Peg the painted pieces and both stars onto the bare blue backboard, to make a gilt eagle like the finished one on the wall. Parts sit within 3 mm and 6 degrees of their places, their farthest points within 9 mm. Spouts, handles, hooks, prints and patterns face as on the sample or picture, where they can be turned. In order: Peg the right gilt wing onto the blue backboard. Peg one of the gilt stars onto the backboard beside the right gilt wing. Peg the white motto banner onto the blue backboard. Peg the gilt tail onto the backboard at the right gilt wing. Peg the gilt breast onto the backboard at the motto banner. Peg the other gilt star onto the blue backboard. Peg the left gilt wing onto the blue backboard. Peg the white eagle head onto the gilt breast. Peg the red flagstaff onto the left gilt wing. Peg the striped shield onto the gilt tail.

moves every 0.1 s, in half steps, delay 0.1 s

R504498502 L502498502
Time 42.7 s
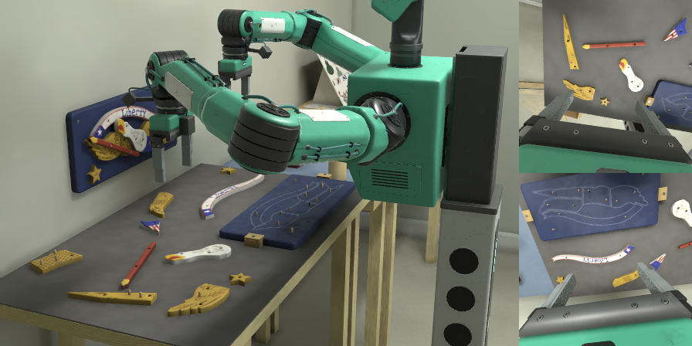C518 R484612732500600500465500406110e536569809 L456620622500600500536500593110e504580543

B498504499
B491515498
B483529495
L505498490 B477540493
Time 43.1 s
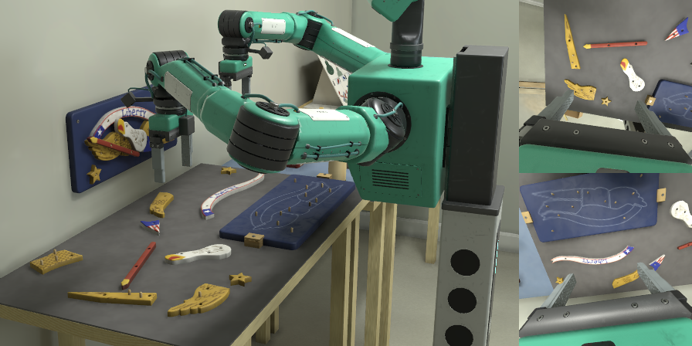C518 R486612728500600500464500407110e538569803 L456620618500600499536501593110e504580537

B474545493
B475544493
B479537494
R499502510 B486524496
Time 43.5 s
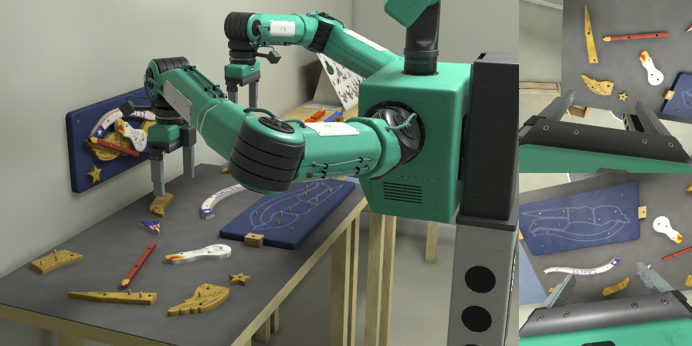C518 R490611706500600501462501407110e543569783 L458620597500600501538499592110e504580519

B494509499
hold
hold
hold
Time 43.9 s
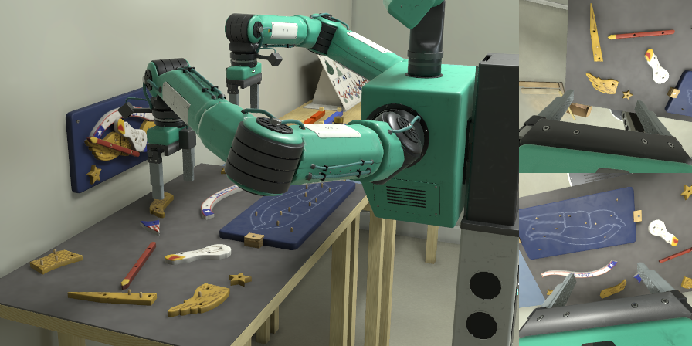C518 R490612706500600500462500407110e544569781 L458619597500600500539500592110e504580517

hold
hold
hold
hold
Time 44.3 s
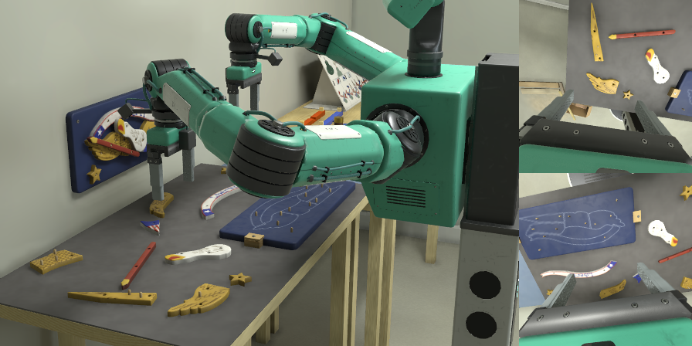C518 R491612704500600501462501407110e544569780 L459620595500600500538500592110e505580516

hold
hold
R502500500500500500460
R496504504502504500460
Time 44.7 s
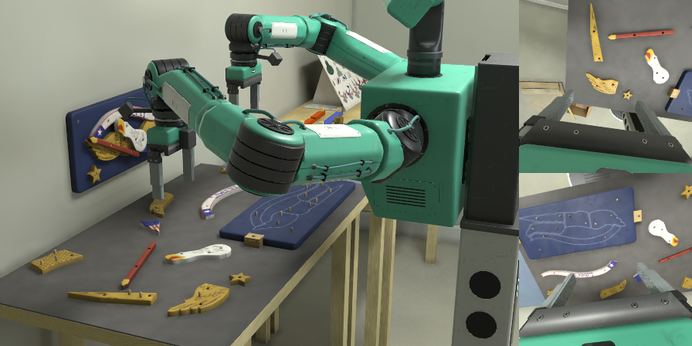C518 R490612705500600500462500407095e544569781 L459620596500600500538500592110e505580516

R485512511502512500465
R467526519504522500500
R450540526506532502500
R433554536510544501500
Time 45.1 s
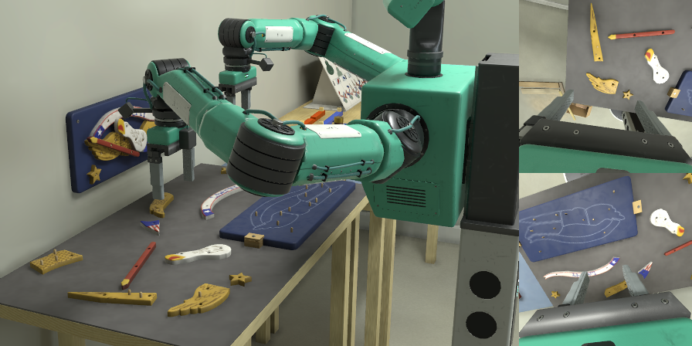C518 R484617708500600503449503414060e542571779 L459620596500600500538500592110e505580516

R419564543512554501500
R409572545512558503500
R406574548513560507500e461526463
R404574550515562509500
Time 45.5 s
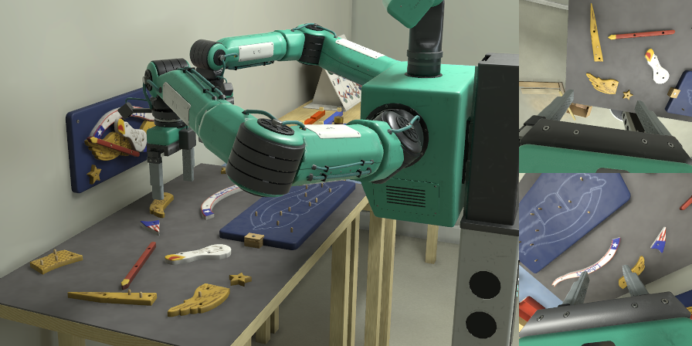C518 R465632718502599512419509442060e534576773 L458620596500600500538500592110e505580516

R404574550515562509500
R404576550515562511500
R406578550515560513500
R413580545513556513500
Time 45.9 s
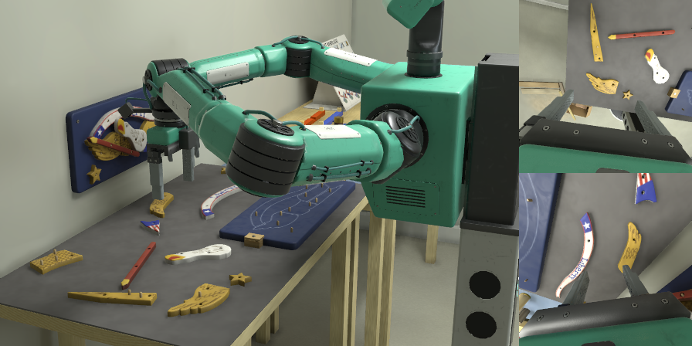C518 R444648729504598521401507485060e524585761 L459620596500600500538500592110e505580516

R425582540513548511500
R446586530511534509500
R467584517507520507500
R487566509502510506500
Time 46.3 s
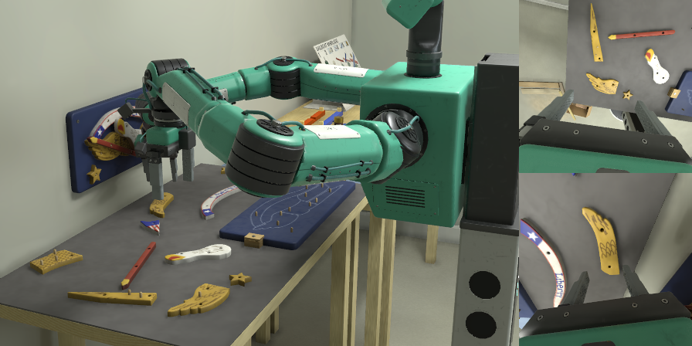C518 R431666735505596527401501511060e517597749 L458620596500600500538500592110e505580516

R498542504
R502520502
hold
hold
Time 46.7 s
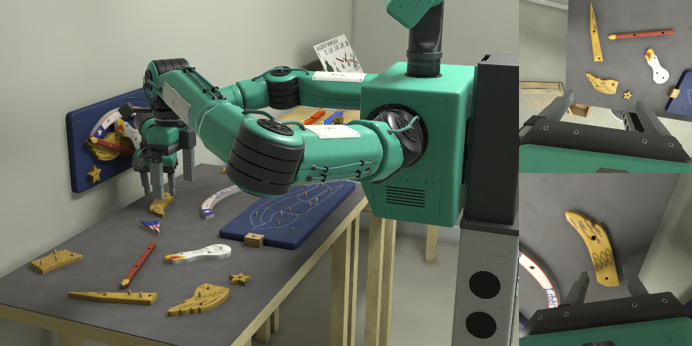C518 R431672736503596527401500513060e517600748 L459620596500600500538500592110e505580516

R504498500
R504500500500500500495
R504510504
R504520504
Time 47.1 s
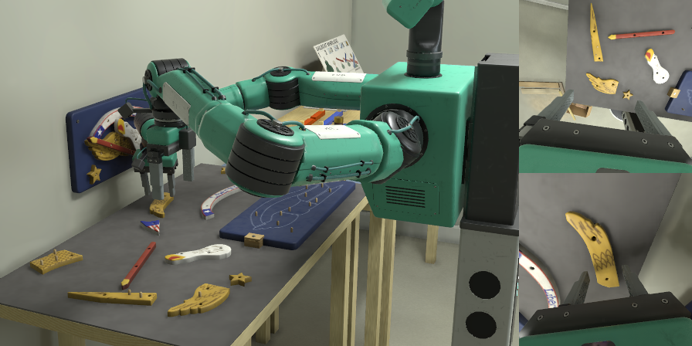C518 R431673735504596528401500513055e517601748 L459620596500600500538500592110e505580516

R504526504
R504524502
R504514500
R504504500
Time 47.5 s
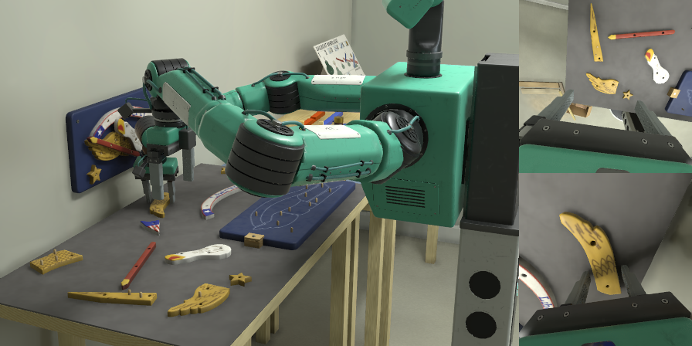C518 R431678736504596527401500513055e517604748 L458620596500600500538500592110e505580516

hold
hold
R502498502
R502498502500500500460
R504498500500500500460
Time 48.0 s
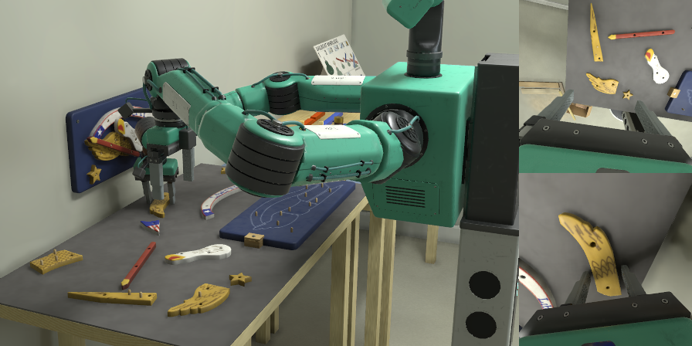C518 R431679736504596527401500513054e516604747 L459620596500600500538500592110e505580516

R504498502500500500460
R502498502500500500490
R502496502500500500490
R504484500500500500490
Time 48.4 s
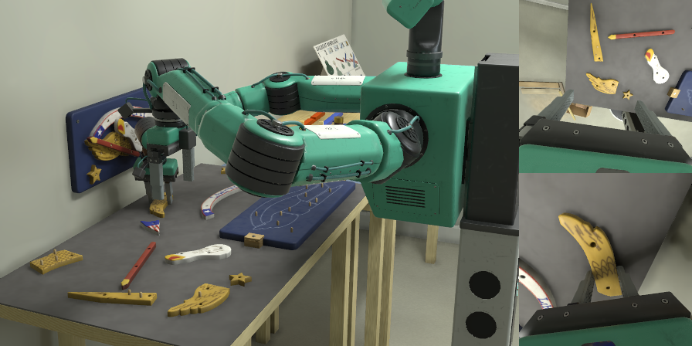C518 R431679736504596528401500513041e516604747 L459620596500600500538500592110e505580516

R504464502
R506432502500504500500
R514410501500510500500
R539416505500532500500
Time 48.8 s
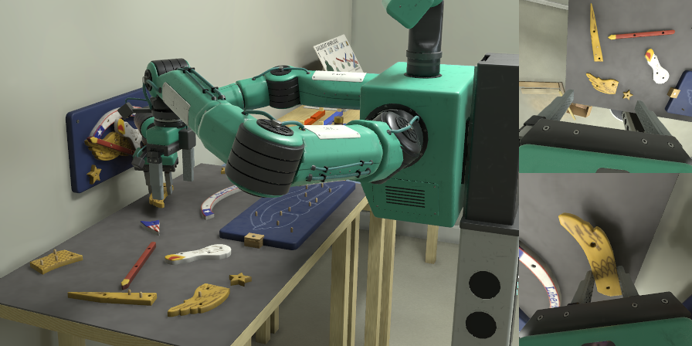C518 R432666736505596528401500516041e517597750 L458620596500600500538500592110e505580516

R563438509500554500500
R575464510500566500500
R579486510500572498500
R581498509500574498500e530490550
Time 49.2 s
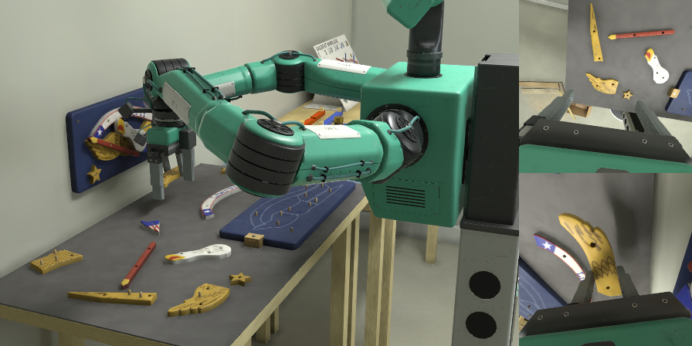C518 R446658737515596523418499557041e523591761 L459620596500600500538500592110e505580516

R583500507500574498500e534492553
R581498507500574498500
R581498507500574498500
R579498508500574500500
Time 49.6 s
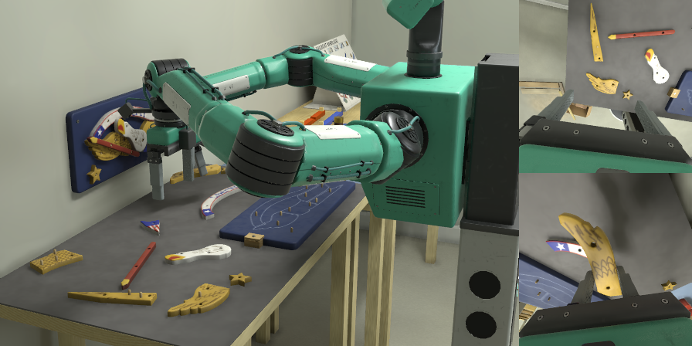C518 R462658739525596512459500591041e532589773 L459620596500600500538500592110e505580516

R579498506500574500500
R579498506500574500500
R577498506500574498500
R575498506498574498500
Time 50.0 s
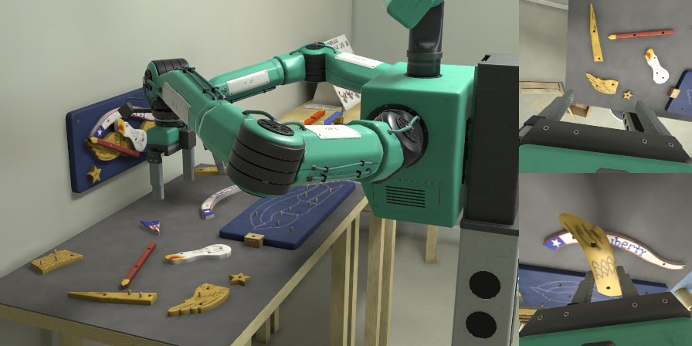C518 R478658740527596497511499599041e544589787 L459620596500600500538500592110e505580516

R575500508498574498500
R577500508500572500500
R575498508500572500500e576494548
R573498506500572500500e582490546
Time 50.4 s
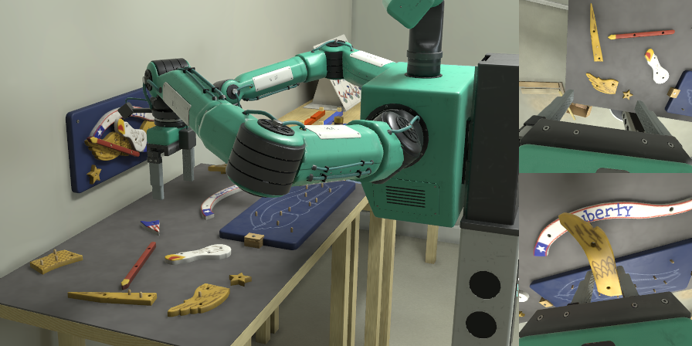C518 R494658741521596483561500579041e561589798 L459620596500600500538500592110e505580516

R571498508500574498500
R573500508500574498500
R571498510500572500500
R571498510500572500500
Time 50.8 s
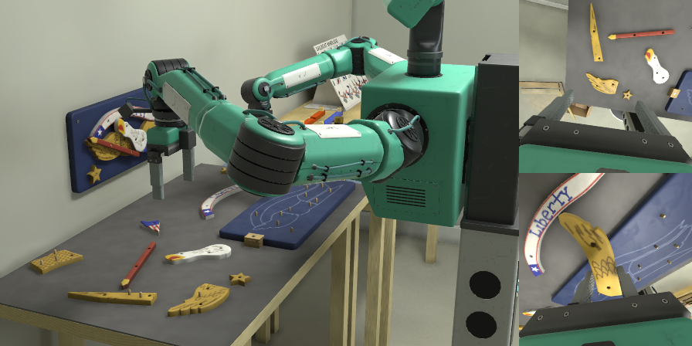C518 R509658742510596475593501537041e581588807 L459620596500600500538500592110e505580516

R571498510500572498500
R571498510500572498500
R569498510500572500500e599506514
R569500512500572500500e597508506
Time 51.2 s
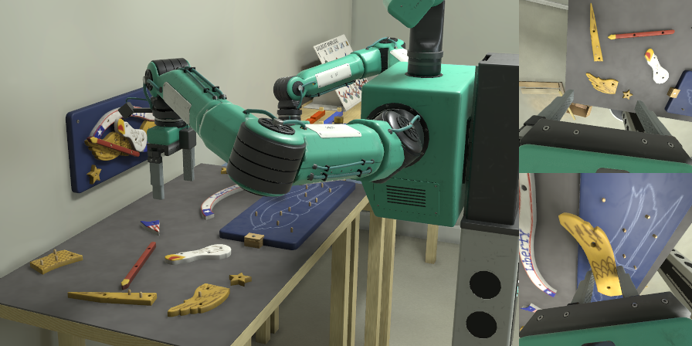C518 R524658744495596473599501484041e603590811 L459620596500600500538500592110e505580516

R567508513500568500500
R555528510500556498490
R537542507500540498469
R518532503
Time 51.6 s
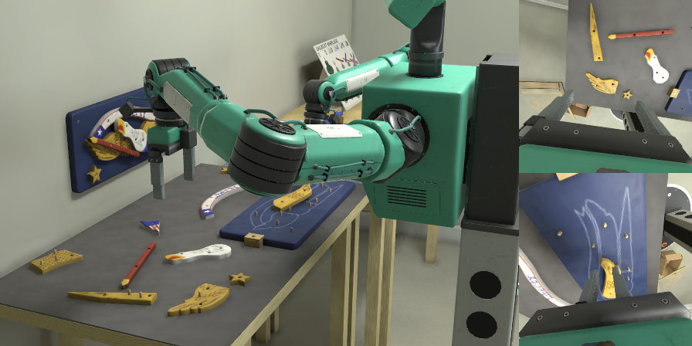C518 R535663746485596477584500446003e619594811 L459619596500600500538500592110e505580516

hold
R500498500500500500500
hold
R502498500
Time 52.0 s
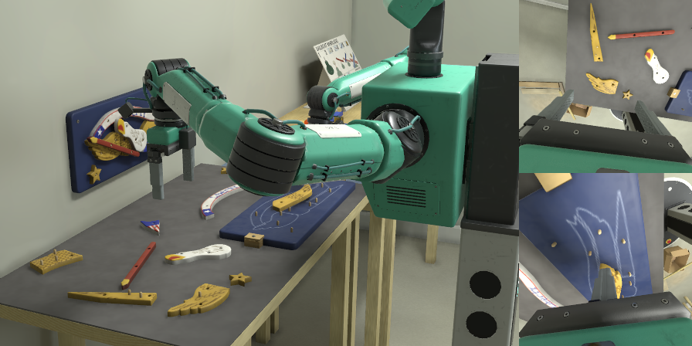C518 R535664746485596477583500444000e619595811 L459620596500600500538500592110e505580516

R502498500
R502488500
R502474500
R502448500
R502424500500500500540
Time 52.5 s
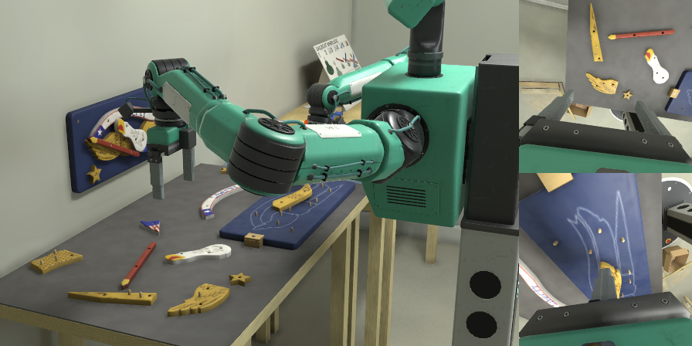C518 R535661746485596477583500444000e620594811 L459620596500600500538500592110e505580516

R502406498500500500540
R504398498500500500540
R504400498500500500540e500472498
R502406500500500500540e494470496
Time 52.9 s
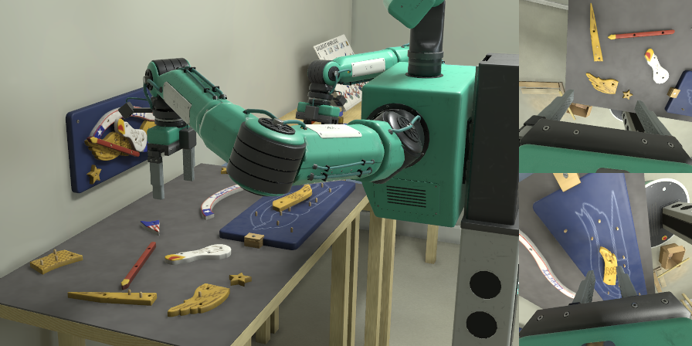C518 R535641746484596477583500444056e622589810 L459620596500600500538500592110e505580516

R502428500500500500523e496476498
R502454500
R502476500
hold
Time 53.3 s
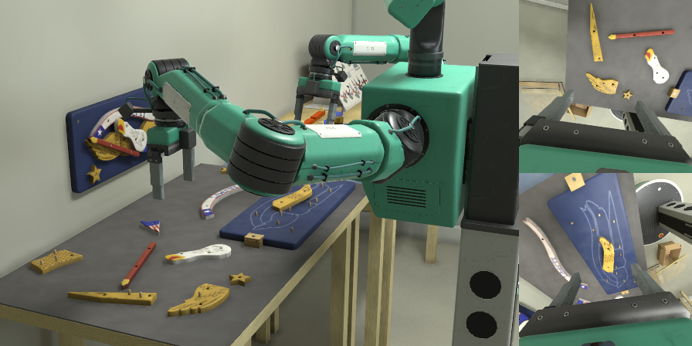C518 R535627746484596477583500444090e621586810 L459620596500600500538500592110e505580516

hold
hold
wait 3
R504498500
hold
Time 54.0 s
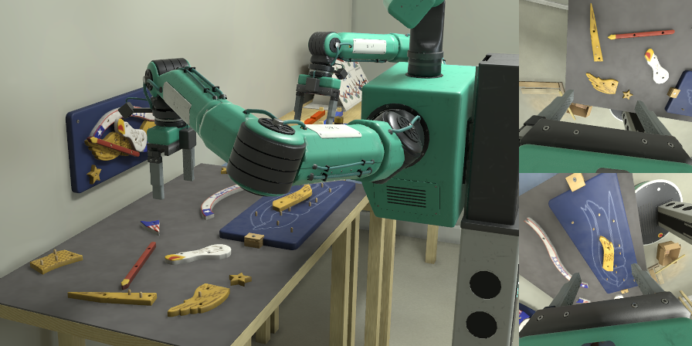C518 R535627746484596477583500444090e621586810 L459620596500600500538500592110e505580516

hold
hold
R500502498502494500470
R500506494504484502500
R497510490506472505500
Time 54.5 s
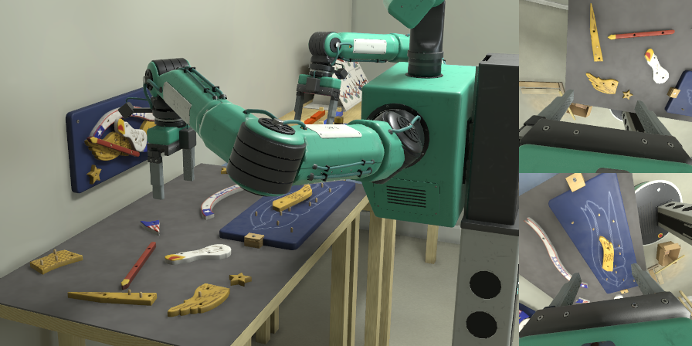C518 R535627746485596478585501447071e620585810 L459620596500600500538500592110e505580516

R495514488509460507500
R493518485513446507500
R490522481515438507500
R488524479515434507500
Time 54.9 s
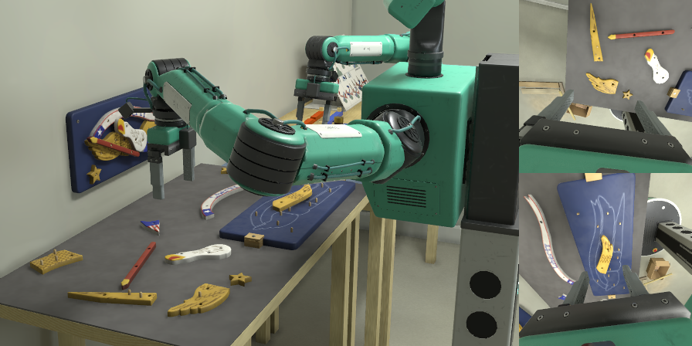C518 R534631743488597480597508477060e613584810 L459620596500600500538500592110e505580516

R488524481515432507500e454488500
R490524481513430507500e454488496
R490524481513430507500e454490496
R490524481512432505500
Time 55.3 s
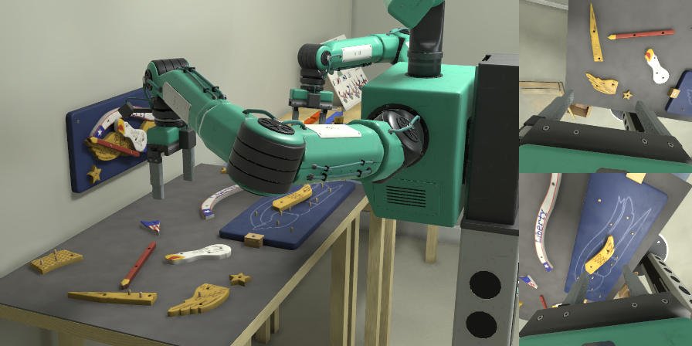C518 R531636739492599485595512528060e603582810 L459620596500600500538500592110e505580516

R488522481510432503500
R488524481510432503500
R488524481510430503500
R490524481508430501500
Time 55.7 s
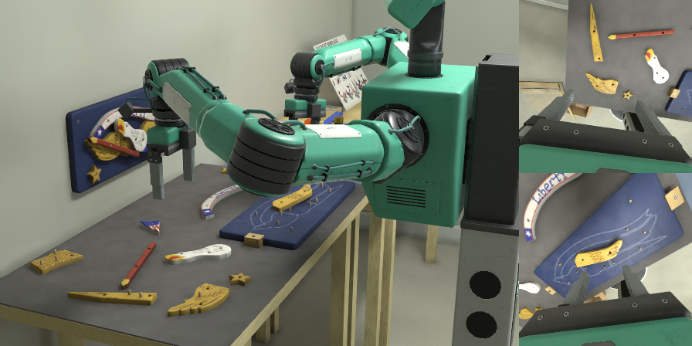C518 R528642735496599490569510572060e592583809 L459620596500600500538500592110e505580516

R490524481508430499500e449500490
R490524481508430499500e449500488
R490524481506430500500e451502486
R490524481506432498500e451504486
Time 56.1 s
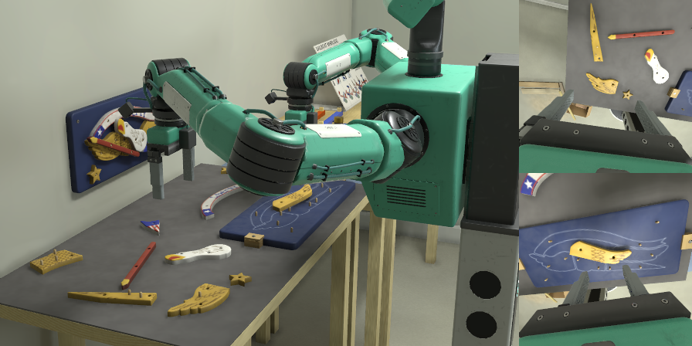C518 R526647731500600495524505597060e582583806 L459620596500600500538500592110e505580516

R490522481506432498500e451504484
R488522481504430498500e450504480
R490524481504430496500
R490526481504430494500
